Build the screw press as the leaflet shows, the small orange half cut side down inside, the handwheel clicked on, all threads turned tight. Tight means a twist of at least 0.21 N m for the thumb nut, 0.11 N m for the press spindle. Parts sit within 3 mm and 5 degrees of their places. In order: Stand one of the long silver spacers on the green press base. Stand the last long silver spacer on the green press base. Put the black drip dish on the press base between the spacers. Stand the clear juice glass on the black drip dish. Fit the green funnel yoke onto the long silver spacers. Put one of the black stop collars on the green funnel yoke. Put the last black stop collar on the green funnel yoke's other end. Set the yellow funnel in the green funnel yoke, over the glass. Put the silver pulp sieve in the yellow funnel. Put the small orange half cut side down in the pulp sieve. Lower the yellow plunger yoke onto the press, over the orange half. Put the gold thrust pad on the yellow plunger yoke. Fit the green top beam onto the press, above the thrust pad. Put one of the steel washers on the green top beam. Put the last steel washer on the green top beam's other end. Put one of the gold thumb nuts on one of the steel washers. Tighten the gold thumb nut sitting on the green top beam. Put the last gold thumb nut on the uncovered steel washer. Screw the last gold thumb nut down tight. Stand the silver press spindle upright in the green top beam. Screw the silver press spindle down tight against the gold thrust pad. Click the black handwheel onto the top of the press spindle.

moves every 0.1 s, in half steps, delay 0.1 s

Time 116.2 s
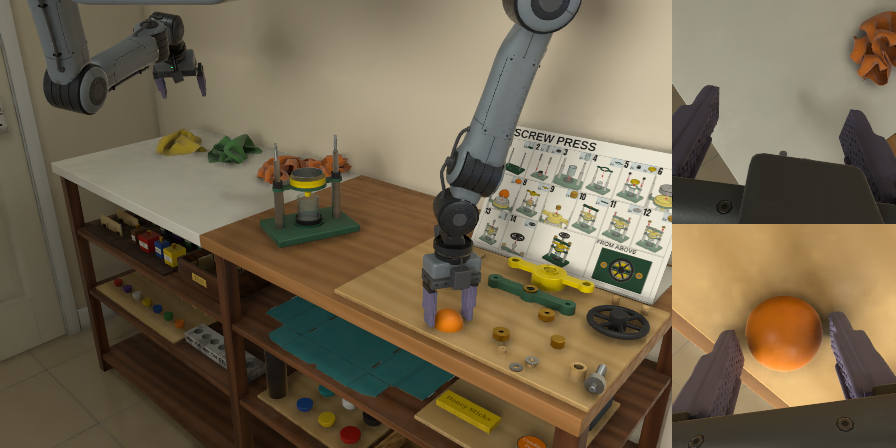C523 R553651498500600500596500527065e579509495 L400578668498583556600497507094e377550552

hold
R500500500500500500497
hold
R500500500500500500497
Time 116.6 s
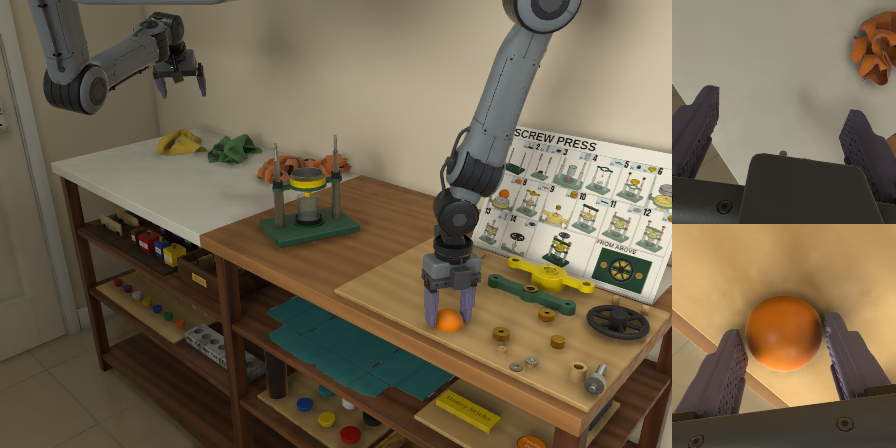C523 R553651498500600500596500527059e579509495 L400578668498583556600497507094e377550552

hold
R500500500500500500497
hold
R500500500500500500497
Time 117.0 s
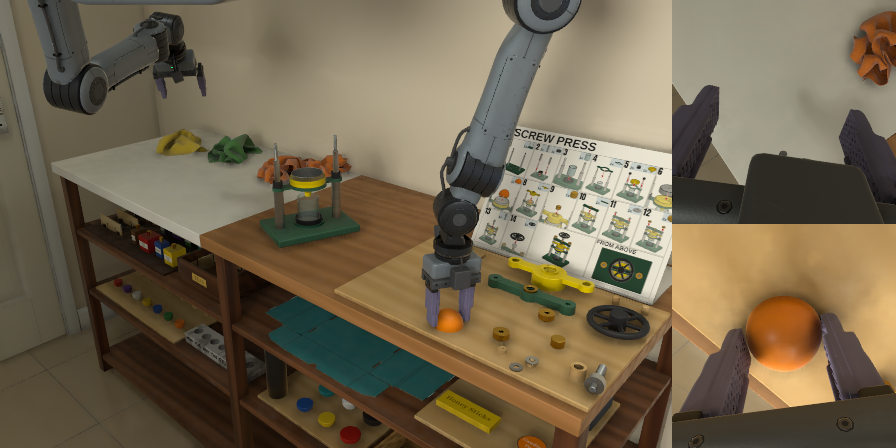C523 R553651498500600500596500527053e579509495 L400578668498583556600497507094e377550552

hold
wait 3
R500488500
R498476504
R491470518
